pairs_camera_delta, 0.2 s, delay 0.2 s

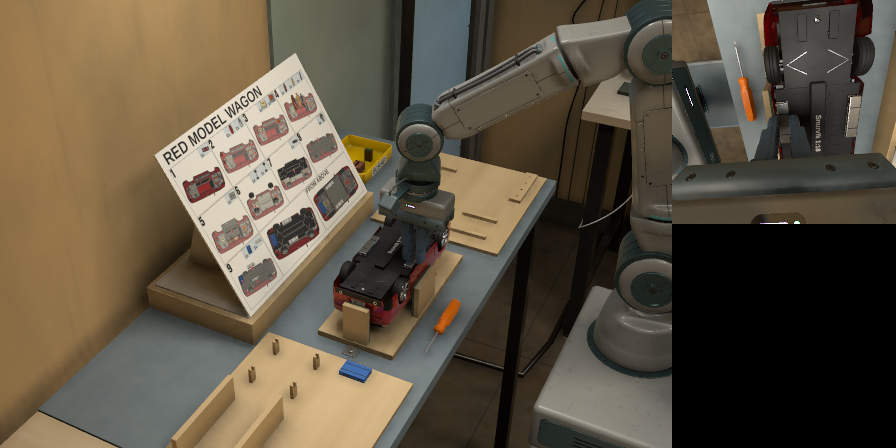R 128 48 1457, 1 82 57, -88 -27 40, 12. Camera 983, -2 -82 -57

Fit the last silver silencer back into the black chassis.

position x=-1 y=+9 z=+7 rotation rx=+0.1 ry=+0.0 rz=+0.1 grip=-12
